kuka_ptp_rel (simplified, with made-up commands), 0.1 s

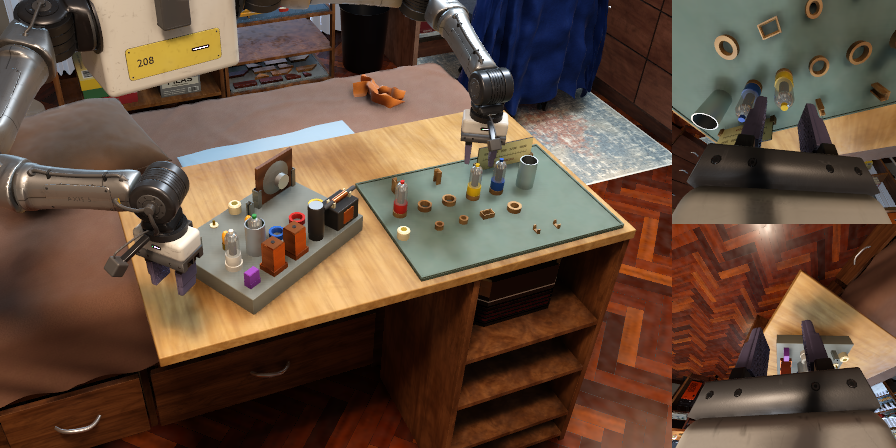R joints 75 40 -75 90 78 -95 108, 579 -236 979, 0 0 -100, -87 -49 0, 42. L joints 70 72 -85 88 84 -76 -26, 488 523 901, 0 0 -100, -67 -74 0, 41. Torso joints 346. Base. Camera 1488 -525 1829, -65 43 -62, 55 84 1

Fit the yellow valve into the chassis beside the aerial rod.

L: PTP_REL {A1 -0.36, A2 -0.19, A3 -0.09, A4 -0.30, A5 -0.09, A6 0.45, A7 -0.08}
